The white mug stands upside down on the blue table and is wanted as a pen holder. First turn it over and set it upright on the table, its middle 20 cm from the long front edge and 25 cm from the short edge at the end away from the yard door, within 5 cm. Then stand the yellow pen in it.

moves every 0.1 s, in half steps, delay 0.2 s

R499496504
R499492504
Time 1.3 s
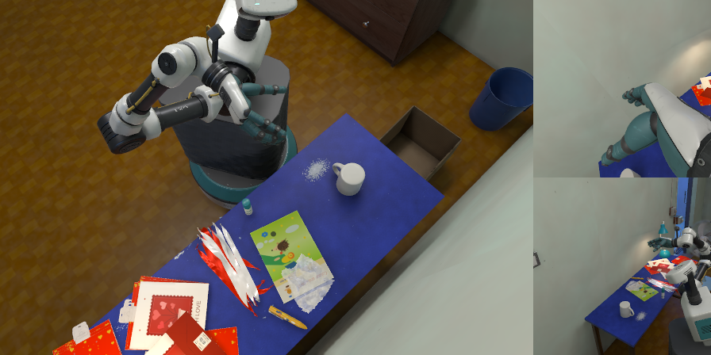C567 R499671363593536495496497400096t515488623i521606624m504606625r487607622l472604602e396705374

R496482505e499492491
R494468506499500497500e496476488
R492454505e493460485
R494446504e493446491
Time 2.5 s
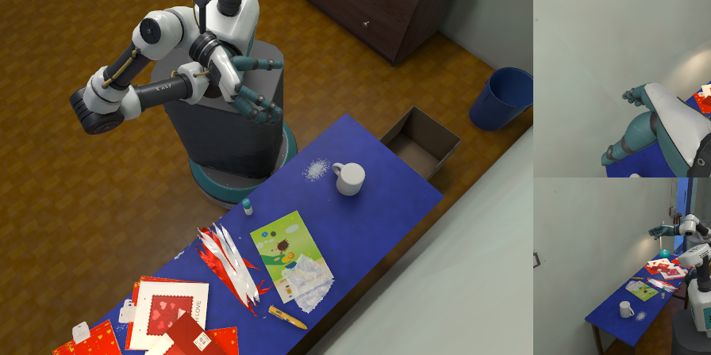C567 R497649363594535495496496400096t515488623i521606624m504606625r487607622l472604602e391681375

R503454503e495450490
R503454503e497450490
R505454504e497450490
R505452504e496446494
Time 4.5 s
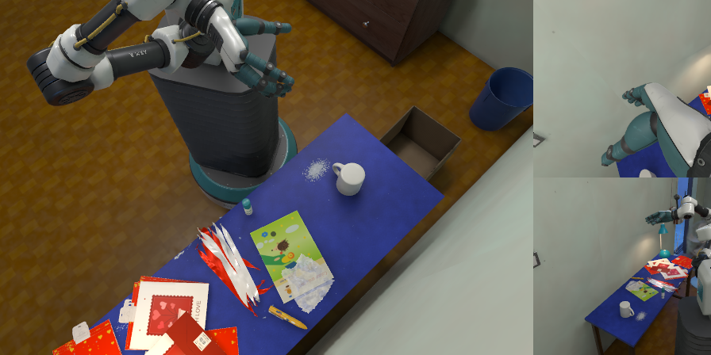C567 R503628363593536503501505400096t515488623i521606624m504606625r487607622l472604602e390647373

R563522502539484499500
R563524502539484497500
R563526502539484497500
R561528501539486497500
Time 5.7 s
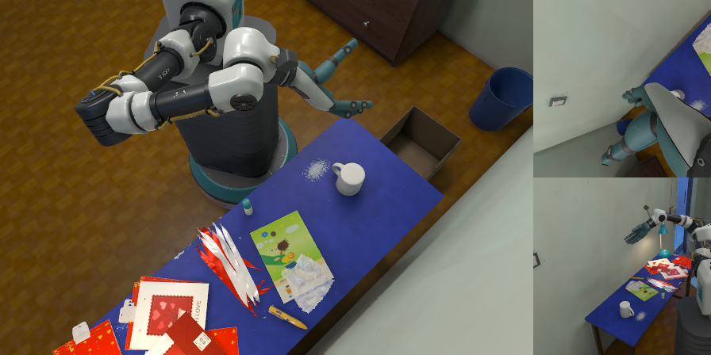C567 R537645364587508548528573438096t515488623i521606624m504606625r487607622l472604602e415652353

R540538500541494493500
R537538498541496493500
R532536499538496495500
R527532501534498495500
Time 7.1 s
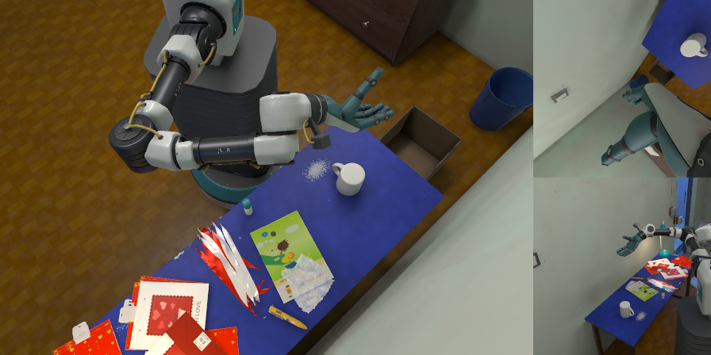C567 R551659363584477549536591482096t515488623i521606624m504606625r487607622l472604602e425668345

hold
hold
R501496503501500498500
R502496505
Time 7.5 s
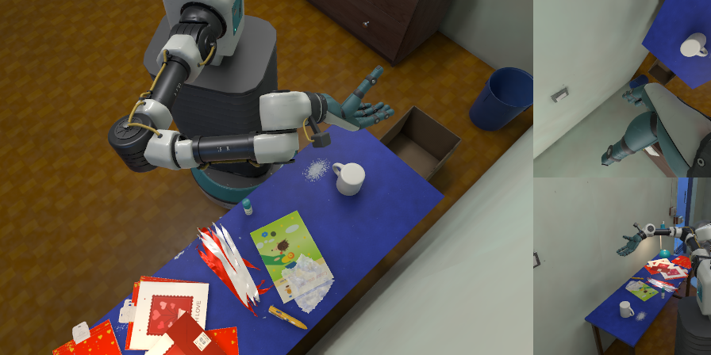C567 R551658364584477549536591482096t515488623i521606624m504606625r487607622l472604602e425667345

R504496508506498496500
R505498510513498494500
R509500512522498491500
R510502512528498487500
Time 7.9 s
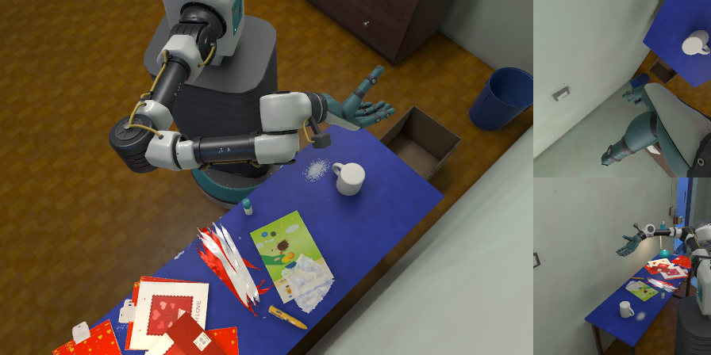C567 R551658364583474549538591484096t515488623i521606624m504606625r487607622l472604602e425668345

R513504511535498485500
R512506507542500483500
R513510500548502483500
R511514493555506484500
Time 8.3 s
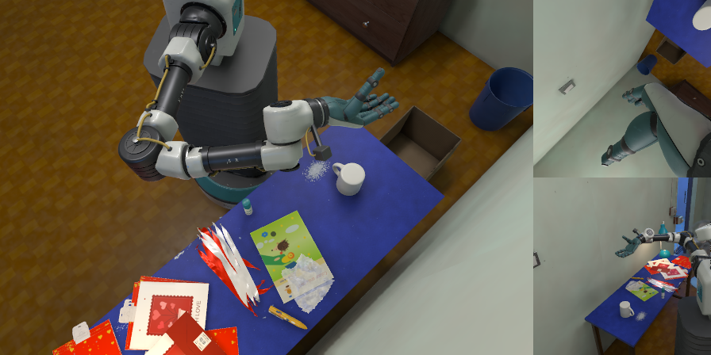C567 R553659366580458543546589503096t515488623i521606624m504606625r487607622l472604602e427676343

R512524483560510486500e508600507
R511536474564512487500e507604515
R510552465569516493500e505606521
R508570460571518498500e504612531
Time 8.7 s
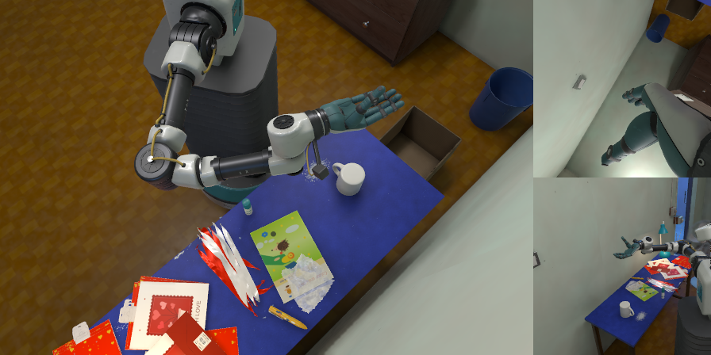C567 R554661363576439523554579529096t515488623i521606624m504606625r487607622l472604602e429693343

R506588460573520503500e500612540
R505608463573522509500e496610547
R502622471571522515500
R499634485569518521500
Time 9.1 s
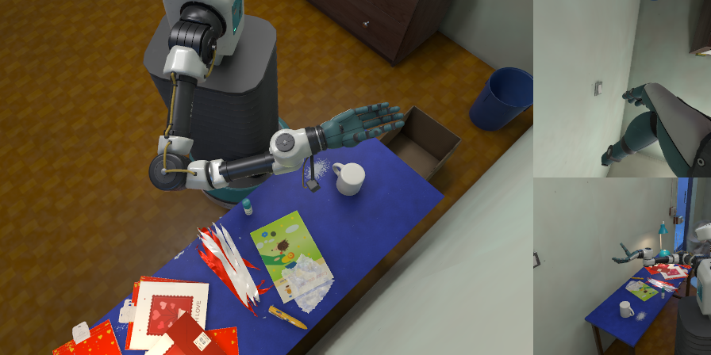C567 R556677352575437479562554558096t515488623i521606624m504606625r487607622l472604602e430714348

R494640498566516524500
R491642514565514526500
R487636529558510527500
R484624539554506528500
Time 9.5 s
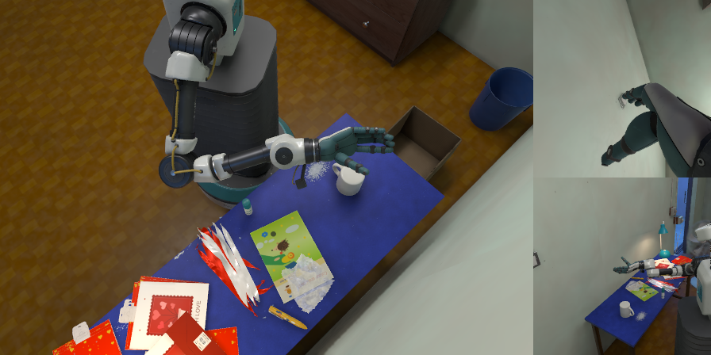C567 R555705348577466446564532570096t515488623i521606624m504606625r487607622l472604602e428734360

R481614546547504528500
R480596548542504526500
R482580551534502523500
R483564547529500519500
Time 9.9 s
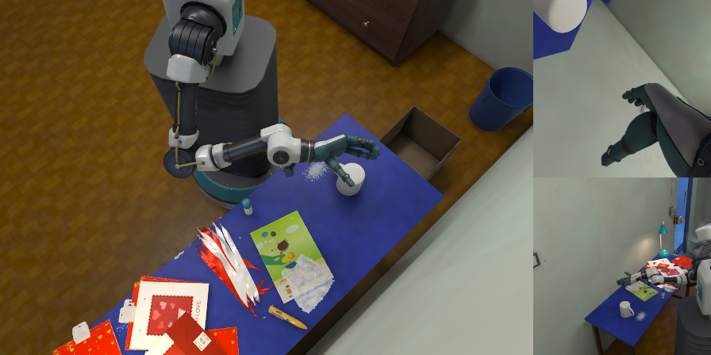C567 R552728353577497436563519575096t515488623i521606624m504606625r487607622l472604602e426747374

R485548541522500516500
R488534532517500512500
R494520523512498509500
R498510512
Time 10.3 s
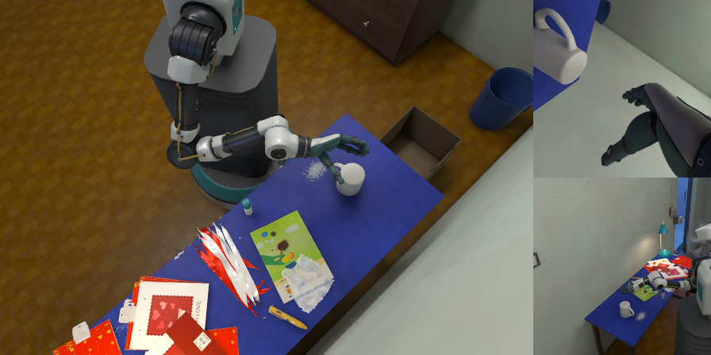C567 R548744363575522437562512578096t515488623i521606624m504606625r487607622l472604602e425754385

hold
hold
hold
R507506509508502503500
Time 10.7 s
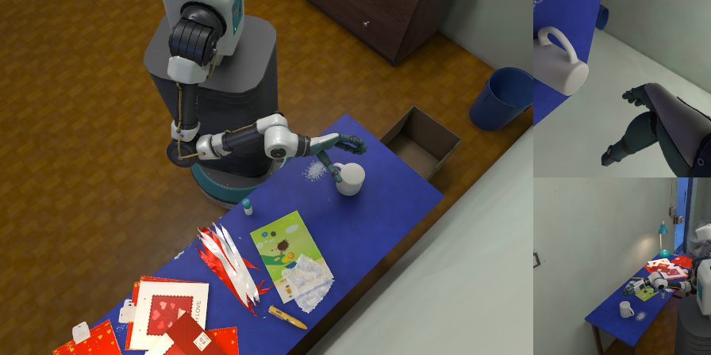C567 R548747365575526439561510579096t515488623i521606624m504606625r487607622l472604602e424755387

R515518518516504508500
R519530530524504511500
R517538536525502513500
R506546536524502515500
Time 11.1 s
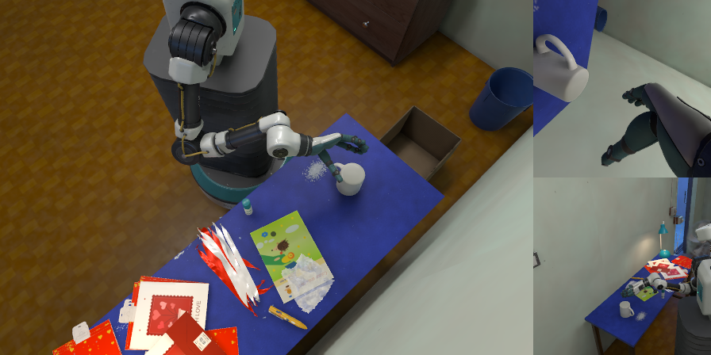C567 R549749366574531440561507579096t515488623i521606624m504606625r487607622l472604602e427757390

R495548532522500516500
R489544526516500514500
R487534519511500510500
R491520512
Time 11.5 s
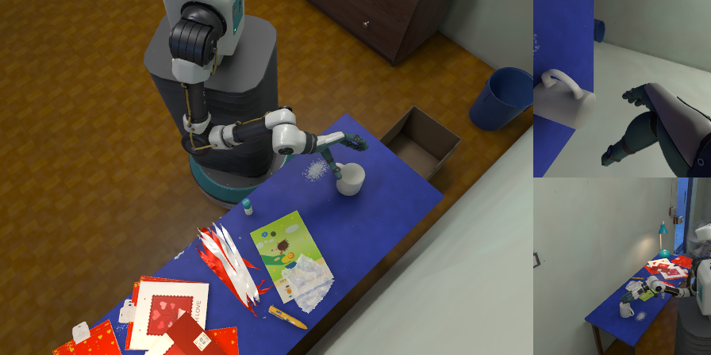C567 R550760373568549446562500579096t515488623i521606624m504606625r487607622l472604602e433762400

R496506505501500503500
hold
hold
hold
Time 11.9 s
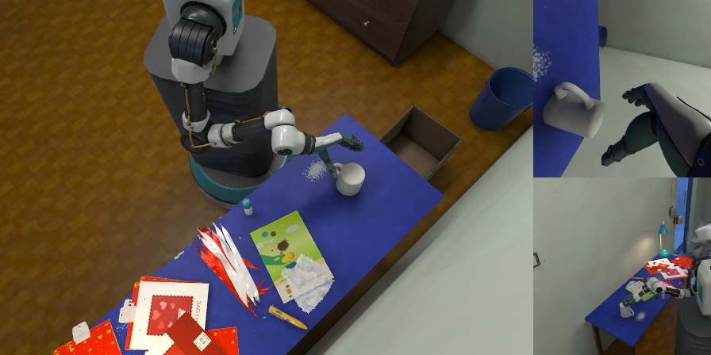C567 R549764375567553447562500578096t515488623i521606624m504606625r487607622l472604602e432763402

hold
R509526499r500497500l500498501
R517556493t500508502i500496501m500498500
R521580488t500503501i500497501m500497500
R522578487t500514503i500492502m500494500
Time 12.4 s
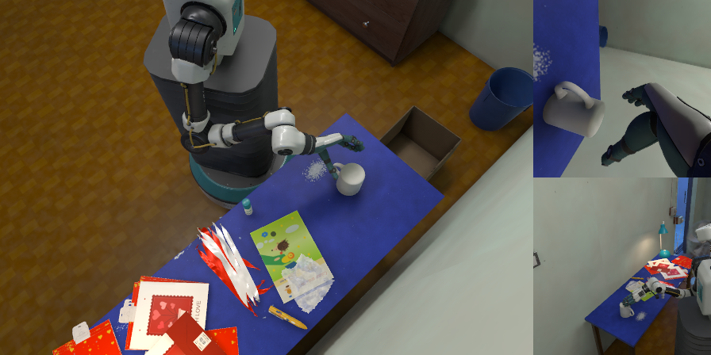C567 R549765375567553447562500578096t515488623i521606624m504606625r487606622l472604603e432763402

R519568488t500498500i500501500m500499500
R516552491
R512540496i500503499
R510530497
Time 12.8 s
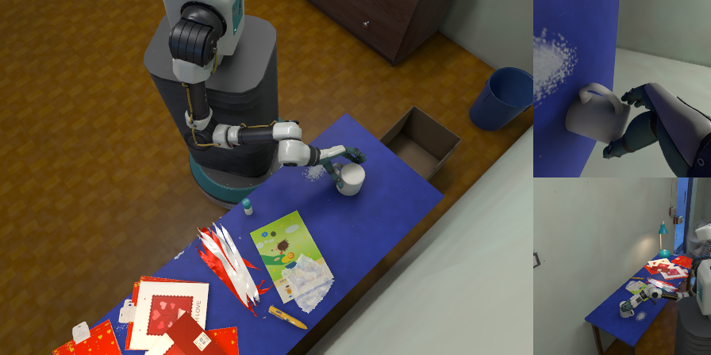C567 R553780372566553447562500578088t515498626i521600626m504602625r488604622l472602603e434764405

R504516499
hold
hold
hold
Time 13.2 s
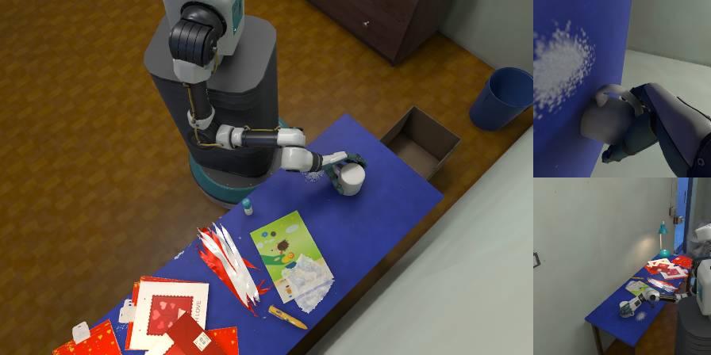C567 R555787371567553447562500578096t515491624i521603625m504604625r488604622l472602603e436764406

hold
hold
R500498500
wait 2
R499496502
hold
Rt500508501i500494501m500494500r500494500l500498501
Rt500514500i500487500m500488500r500488500l500493503
Rt500513500i500488500m500488500r500488500
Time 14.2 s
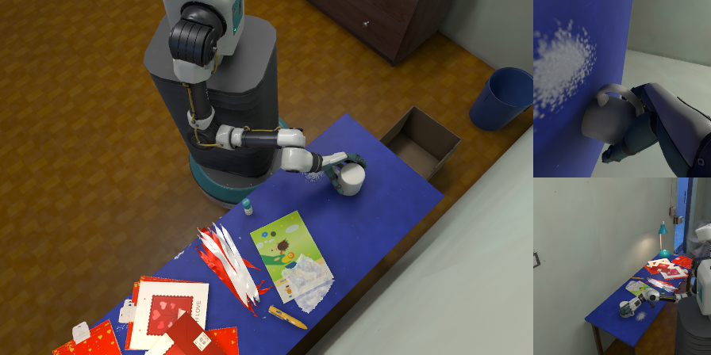C567 R555787371567553447562500578096t515491624i521603625m504604625r488604622l472602603e436764406

Rt500510500i500490500m500488500r500488500l500495503
Rt500506501i500498501m500501500r500497500l501495503
Rt501522500i500490501m500498500
Rt502539496i499483500m500495499r500498500
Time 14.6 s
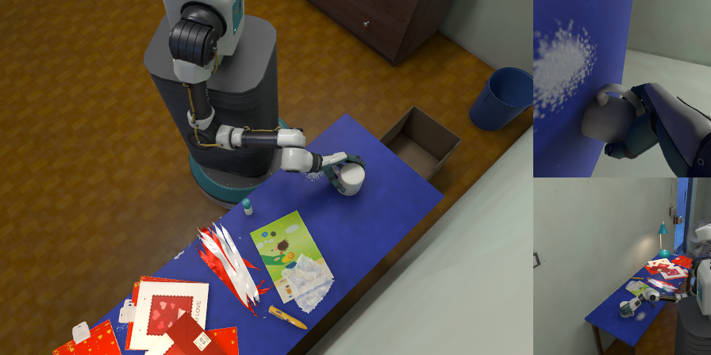C567 R555787371567553447562500578075t515501624i521592625m504591625r488590622l472596606e436764406

Rt502541494i499479500m500490499r500495500
R499492502t502541493i499475499m500487499r500494500l500497501
R498466499506502502500
R497440497511504504500r500493500
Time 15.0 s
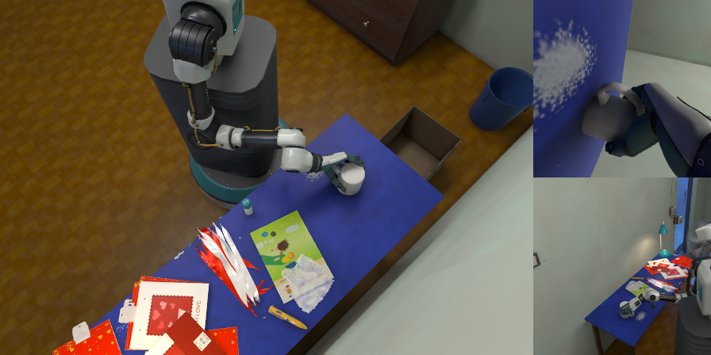C567 R555787371566553447562500578072t515505625i521593626m504592625r487591622l473591609e436764406

R494440494521508506500l499500500
R490464492531510509500
R487484489538512512500
R488490487538514514500
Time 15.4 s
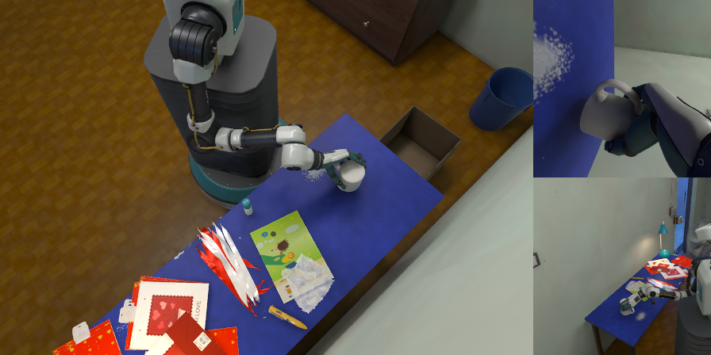C567 R555780370564558450564496577071t517506625i521593625m504591625r487589622l473588610e436763402

R488494487538514514500t499540493i500475499r501494500l501501500
R489496490538514514500
R487496489538512512500
R488496487538512512500
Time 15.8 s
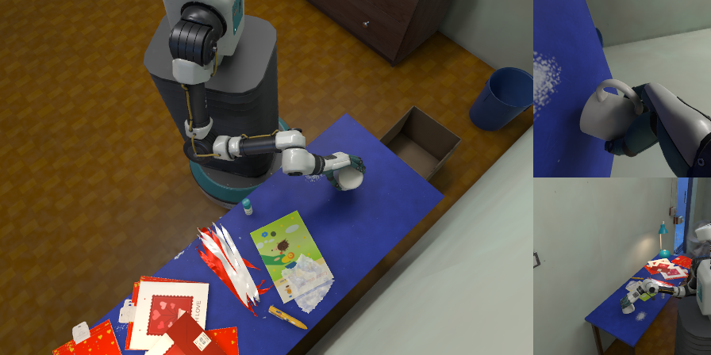C567 R552779368553577463572482567071t517506625i521593625m504591625r487588622l473588610e436760392

R488496485538512514500t498539493l499499500
R488496487538514514500
R488496487540514514500
R488496487538514512500
